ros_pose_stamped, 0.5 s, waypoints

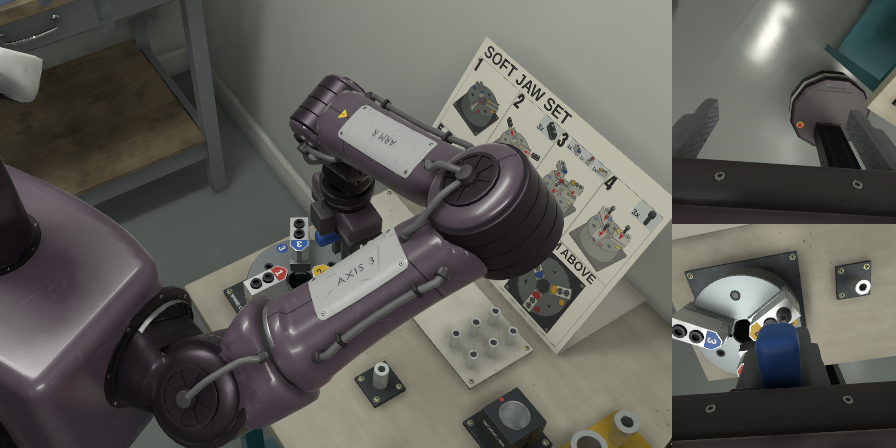R 418 -165 1055, 0 0 -100, -53 -85 0, 19. L 495 347 1214, 0 0 -100, 0 -100 0, 110. Base. Camera -191 -500 1973, 55 31 -78, 51 -86 1
right_pose: {position: {x: 0.4183, y: -0.1646, z: 1.0551}, orientation: {x: -0.962, y: 0.275, z: 0.000, w: 0.002}}
right_gripper: {position: 0.0193}
left_pose: {position: {x: 0.4951, y: 0.3466, z: 1.2137}, orientation: {x: 1.000, y: 0.000, z: -0.001, w: 0.001}}
left_gripper: {position: 0.1100}
base: {forward: 0.0000, left: 0.0000, turn_left: 0.000}

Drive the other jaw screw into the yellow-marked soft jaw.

right_pose: {position: {x: 0.4186, y: -0.1642, z: 1.0469}, orientation: {x: -0.961, y: 0.276, z: 0.000, w: 0.002}}
right_gripper: {position: 0.0001}
left_pose: {position: {x: 0.4956, y: 0.3459, z: 1.2137}, orientation: {x: 1.000, y: 0.000, z: -0.001, w: 0.000}}
